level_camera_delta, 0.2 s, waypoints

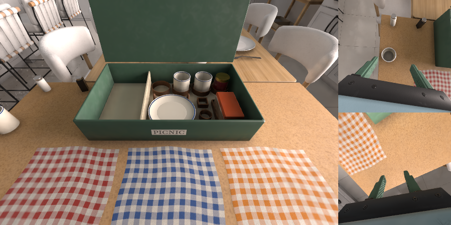R 440 205 225, -1 100 1, 26 -1 96, 50. L -533 209 244, 10 88 46, 98 -2 -18, 88. Base. Head 0 48. Camera 391, 0 74 67, 100 0 0

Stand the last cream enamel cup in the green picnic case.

R500500500500500500500 L498509506500502500500 B500500500
